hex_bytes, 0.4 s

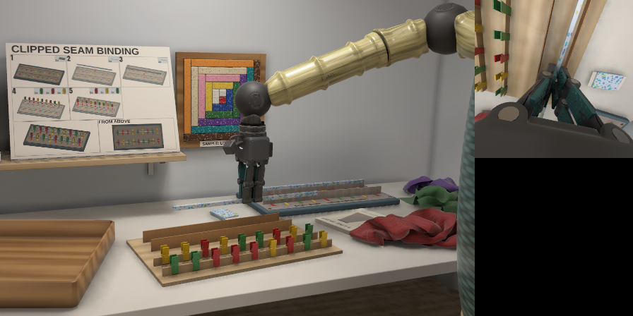R 38 321 1210, 0 100 0, -44 -1 90, 5. Base. Camera 1200, 0 19 98, 100 -2 0

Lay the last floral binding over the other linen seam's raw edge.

3B79E58068027F6840FFF800800800
